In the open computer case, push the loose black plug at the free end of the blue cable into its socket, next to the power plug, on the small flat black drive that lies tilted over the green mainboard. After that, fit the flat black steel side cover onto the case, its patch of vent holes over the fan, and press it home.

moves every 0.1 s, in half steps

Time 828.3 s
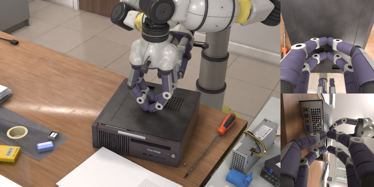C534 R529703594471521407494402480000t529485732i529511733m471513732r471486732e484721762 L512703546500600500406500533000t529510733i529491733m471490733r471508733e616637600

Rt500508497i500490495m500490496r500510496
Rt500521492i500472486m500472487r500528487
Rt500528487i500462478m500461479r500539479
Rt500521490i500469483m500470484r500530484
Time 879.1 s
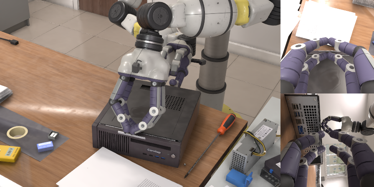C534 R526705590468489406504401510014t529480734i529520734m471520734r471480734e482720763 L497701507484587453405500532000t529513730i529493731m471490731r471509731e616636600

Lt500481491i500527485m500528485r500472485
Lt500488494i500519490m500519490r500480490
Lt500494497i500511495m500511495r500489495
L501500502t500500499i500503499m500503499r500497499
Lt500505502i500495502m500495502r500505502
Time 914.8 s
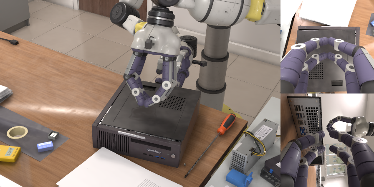C534 R528706590468489406504401510013t529481734i529520734m471520734r471480735e484721763 L508693532486591460405500532000t529513731i529493732m471489731r471509731e632638593

Lt500505501i500495502m500495502r500505502
Lm500496502
Lt500494498i500508497m500509497r500491497
Lt500480492i500526487m500527487r500473487
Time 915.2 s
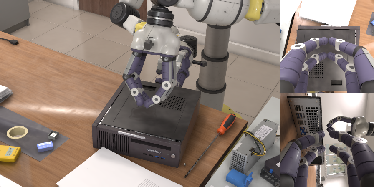C534 R528706590468489406504401510013t529481734i529520734m471520734r471480735e484721763 L508693532487591462405500532000t529514731i529492732m471489732r471510732e631638593

Lt500471486i500538477m500538478r500462478
Lt500478490i500531483m500531483r500469483
Lt500485493i500523488m500522489r500478489
Lt500492496i500515493m500514493r500486493
Lt500497498i500507497m500506497r500494497
Lt500503501i500498501m500498501r500503501
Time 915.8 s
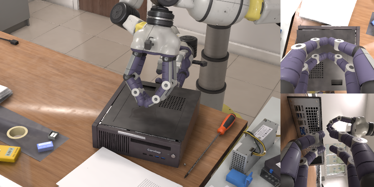C534 R528706590468489406504401511013t529481734i529520734m471520734r471480735e484721763 L508693532487591462405500532000t529513732i529492732m471489731r471510731e631638593

Lt500504501i500495502m500496502r500505502
Lt500504501
Lt500494497i500508496m500509496r500491496
Lt500481492i500526486m500526487r500473487
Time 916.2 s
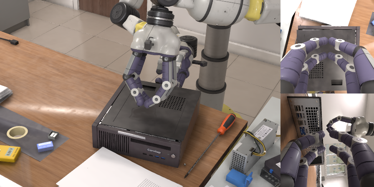C534 R528706590468489406504401511013t529481734i529520734m471520734r471480735e484721763 L508693532487591462405500532000t529514731i529492732m471489731r471510731e631638593

Lt500472486i500539477m500538478r500462478
Lt500478490i500531483m500531483r500469483
Lt500485493i500524488m500523488r500477488
Lt500491496i500516493m500515493r500485493
Lt500497498i500507497m500506497r500493497
Lt500503501i500499501m500498501r500502501
Lt500505501i500495502m500496502r500505502
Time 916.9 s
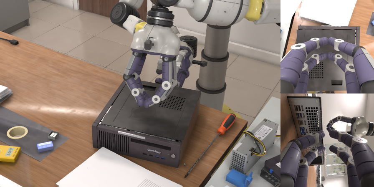C534 R528706590468489406504401511013t529481734i529520734m471520734r471480735e484721763 L508693532487591462405500532000t529513731i529492732m471488731r471509731e631638593

hold
Lt500494497i500508496m500509496r500491496
Lt500481492i500527486m500526487r500473487
Lt500472487i500539477m500538478r500462478
